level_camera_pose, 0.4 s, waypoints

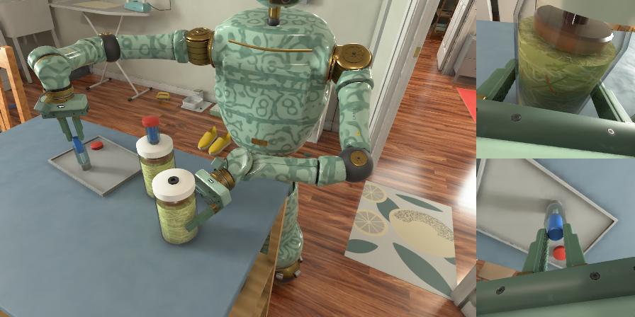R -465 468 735, 0 100 0, -98 0 -20, 20. L -129 528 493, -73 23 -64, -66 0 75, 93. Base. Camera 594, 2 59 81, 100 -3 0
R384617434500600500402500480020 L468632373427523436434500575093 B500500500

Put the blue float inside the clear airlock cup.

R384622434500600499402500480048 L468631373427522436434500575086
